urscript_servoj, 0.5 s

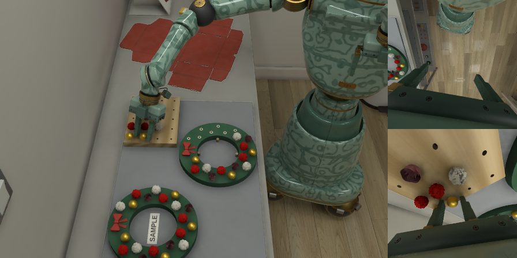R joints 63 72 -66 62 102 -57 14, 542 -632 51, 42 -8 -91, 19 98 0, 36. L joints 132 19 -94 118 149 -99 126, 348 28 311, 0 0 -100, 0 100 0, 110. Torso joints 260. Base. Camera 1392 -209 1105, -65 -19 -74, -28 96 0
servoj([1.0955, 1.2596, -1.1523, 1.0874, 1.7720, -0.9889, 0.2498]) # right
rq_move(170) # right
servoj([2.3004, 0.3356, -1.6370, 2.0567, 2.6089, -1.7359, 2.2048]) # left
rq_move(0) # left
set_torso([0.260])
set_base([0.000, 0.000, 0.0000])

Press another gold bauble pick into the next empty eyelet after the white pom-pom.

servoj([1.0972, 1.2599, -1.1516, 1.0886, 1.7723, -0.9926, 0.2520]) # right
rq_move(205) # right
set_base([0.000, 0.000, 0.0002])
